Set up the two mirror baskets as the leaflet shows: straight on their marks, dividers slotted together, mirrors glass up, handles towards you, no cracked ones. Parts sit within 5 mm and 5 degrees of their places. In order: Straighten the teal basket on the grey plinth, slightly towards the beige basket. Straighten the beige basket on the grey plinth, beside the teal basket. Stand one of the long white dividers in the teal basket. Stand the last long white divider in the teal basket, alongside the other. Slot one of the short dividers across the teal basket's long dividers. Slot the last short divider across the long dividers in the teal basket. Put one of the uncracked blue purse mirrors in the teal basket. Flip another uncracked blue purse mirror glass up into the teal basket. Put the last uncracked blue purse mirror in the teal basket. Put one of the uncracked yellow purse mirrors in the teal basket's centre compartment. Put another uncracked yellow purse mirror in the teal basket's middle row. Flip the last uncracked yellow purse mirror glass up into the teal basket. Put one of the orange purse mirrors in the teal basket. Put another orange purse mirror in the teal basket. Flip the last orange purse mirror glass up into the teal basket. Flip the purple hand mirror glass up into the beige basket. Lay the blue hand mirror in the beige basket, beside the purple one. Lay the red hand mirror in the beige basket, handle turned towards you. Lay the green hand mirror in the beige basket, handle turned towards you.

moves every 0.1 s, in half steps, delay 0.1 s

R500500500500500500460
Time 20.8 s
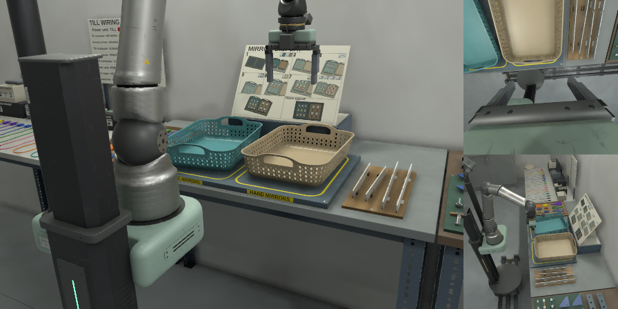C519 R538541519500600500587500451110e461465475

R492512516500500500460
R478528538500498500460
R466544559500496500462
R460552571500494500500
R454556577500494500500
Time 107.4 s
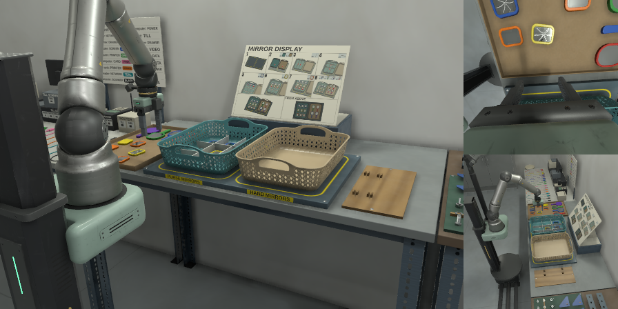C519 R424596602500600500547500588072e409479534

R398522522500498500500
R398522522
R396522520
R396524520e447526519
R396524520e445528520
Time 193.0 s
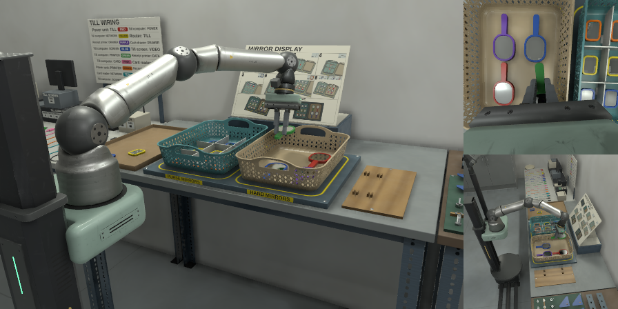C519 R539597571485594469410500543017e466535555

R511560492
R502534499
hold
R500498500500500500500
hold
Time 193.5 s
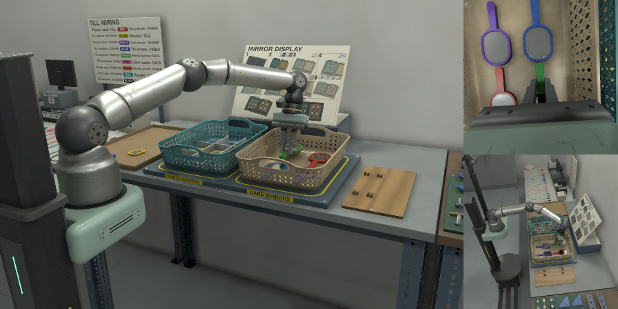C519 R541608569484594470413500549017e467539555

hold
hold
R500514500e499514506
R500528500
R500528500
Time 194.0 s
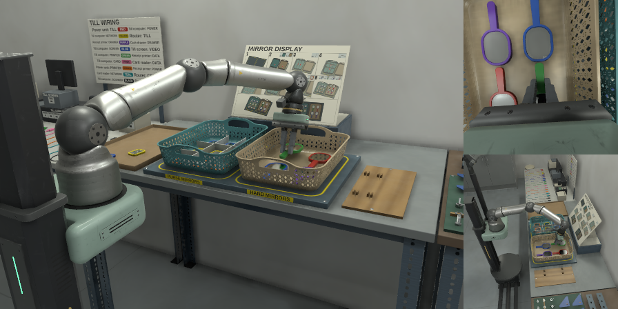C519 R542609569483594470413500549017e468540556

R500520500
hold
R500504500500500500510
R500500500500500500508
hold
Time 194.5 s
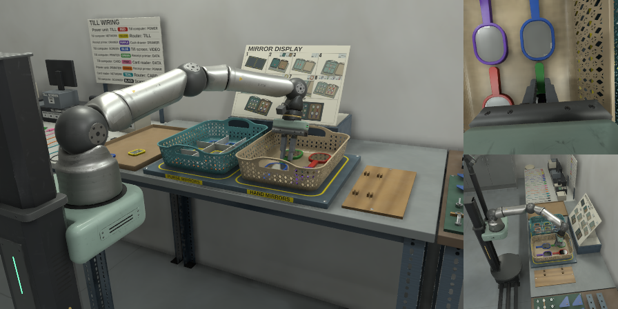C519 R542614569483594470413500549017e468543556

hold
hold
hold
hold
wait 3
R500470500
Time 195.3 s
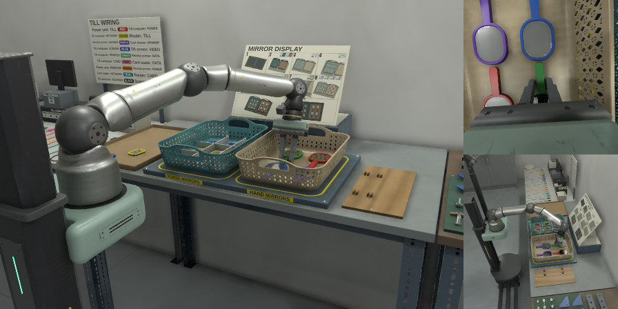C519 R542614569483594470413500549025e468543556

R497438500500500500540
R489418498505500496540
R479412495510500493540
R467410492514500492540
R461412491516500491540e426412504
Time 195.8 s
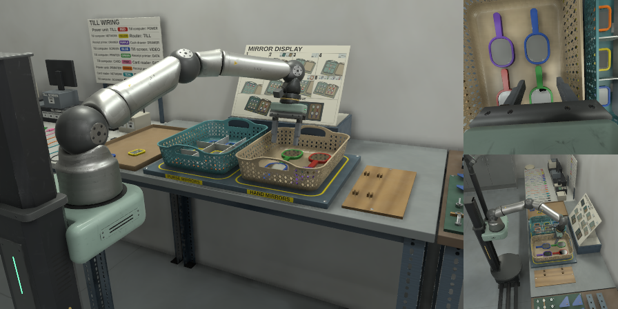C519 R539597569486596474413500549065e462530557

R459414490517500490537e426416499
R457414492519500489500e427416488
R459414490517500490500e432418477
R460416489516500491500e439426473
R467430492514500492500e449440473
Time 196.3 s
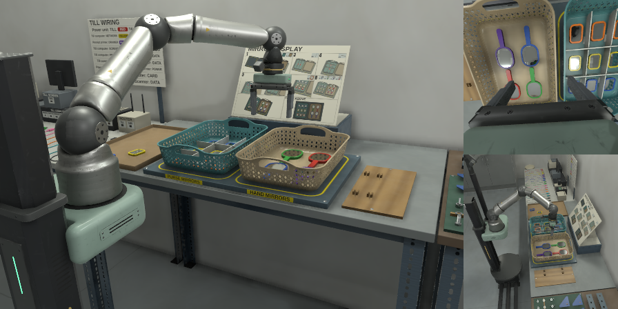C519 R527570566497600493413500549110e438501553

R476450495511500495500e464458477
R489474498506500498500e482480488
hold
hold
hold
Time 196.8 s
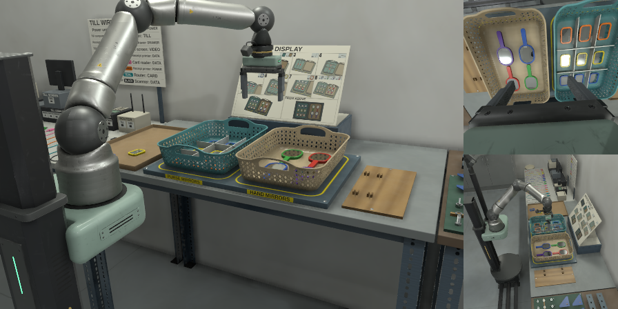C519 R522561565500600500413500549110e433496550

hold
R500500500
hold
hold
hold
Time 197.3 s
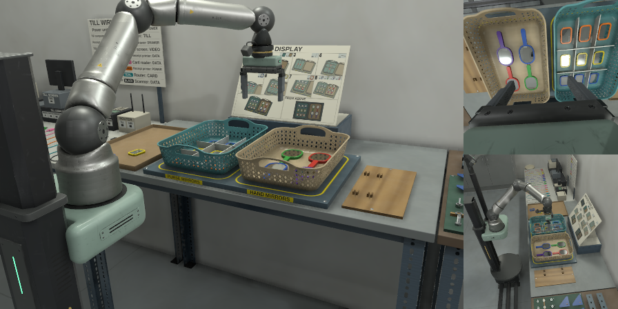C519 R522561565500600500413500549110e433496550

hold
hold
hold
hold
hold
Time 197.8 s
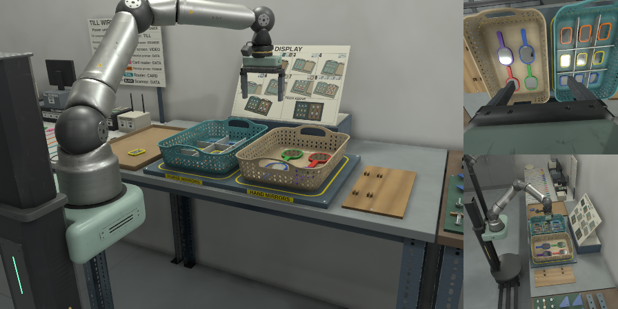C519 R522561565500600500413500549110e433496550

done
